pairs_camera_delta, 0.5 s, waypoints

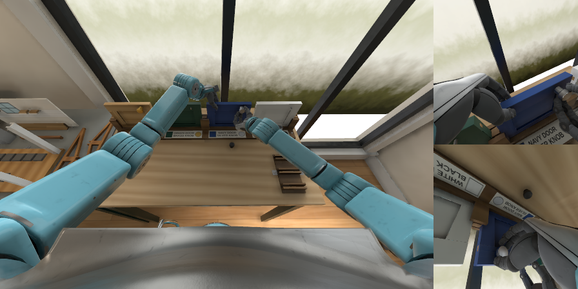R 118 -151 670, -1 -83 56, -52 48 71, 25, tips 15 25 125, 25 65 125, 6 65 125. L -4 -186 680, 42 50 75, 1 83 -56, 13, tips 15 -32 124, 23 -60 125, 7 -60 125. Base. Head 0 56. Camera 631, 0 -56 -83

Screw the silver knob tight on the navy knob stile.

R: position x=-1 y=-1 z=-1 rotation rx=+0.8 ry=+53.7 rz=-35.7 grip=+5 thumb thumb_x=+0 thumb_y=-1 thumb_z=+0 index index_x=+0 index_y=+3 index_z=+0 middle middle_x=+0 middle_y=+2 middle_z=+0 | L: position x=+0 y=+1 z=+1 rotation rx=-0.2 ry=+0.0 rz=+0.0 grip=-13 thumb thumb_x=+3 thumb_y=-27 thumb_z=-11 index index_x=-2 index_y=+15 index_z=-6 middle middle_x=-1 middle_y=+13 middle_z=-6 | base forward=+0 left=+0 turn_left=+0.0
